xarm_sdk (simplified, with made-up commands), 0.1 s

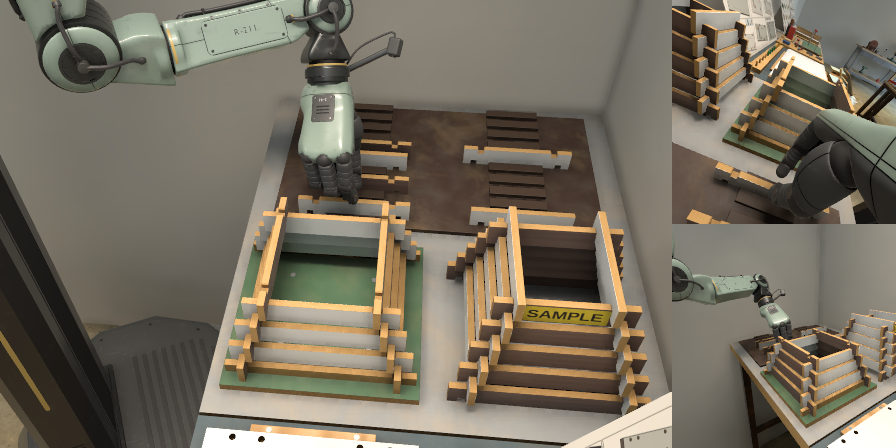R 436 -131 69, 17 -11 -98, -54 -84 0, 2, tips 19 41 149, 22 71 150, 8 52 90, -13 49 80. Base. Camera 160 -864 818, 22 65 -73, 94 -34 -2
arm.set_servo_cartesian([436.3, -130.9, 68.5, 179.9, -11.7, -32.9])
arm.set_gripper_position(13)
arm.move_thumb(19.5, 41.0, 148.9)
arm.move_index(21.7, 71.2, 149.9)
arm.move_middle(8.1, 52.4, 89.7)
arm.move_ring(-13.3, 48.5, 79.5)
base.move(0.0, 0.0, 0.0)

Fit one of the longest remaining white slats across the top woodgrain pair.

arm.set_servo_cartesian([436.3, -130.9, 62.4, 179.9, -11.6, -32.9])
arm.set_gripper_position(14)
arm.move_thumb(19.4, 40.8, 148.9)
arm.move_middle(7.4, 52.2, 90.1)
arm.move_ring(-13.3, 48.5, 79.6)
